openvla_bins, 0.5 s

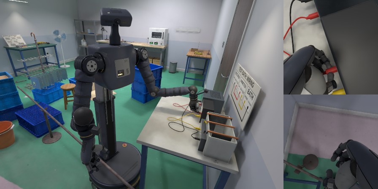R -160 288 623, 56 62 55, -50 78 -37, 11, tips 17 29 106, 17 65 108, 7 43 74, -10 41 66, -21 39 60. L 469 162 1220, 16 98 -13, -24 -9 -97, 1, tips 17 -35 105, 19 -57 107, 7 -46 63, -10 -43 55, -22 -42 50. Base. Camera 699, 4 -90 -44

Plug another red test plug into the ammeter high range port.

128 128 128 128 128 128 29 128 128 128 128 128 128 128 128 128 128 128 128 128 128 128 123 114 129 128 128 128 31 126 144 133 125 111 133 128 128 130 128 128 129 128 129 129 128 128 128
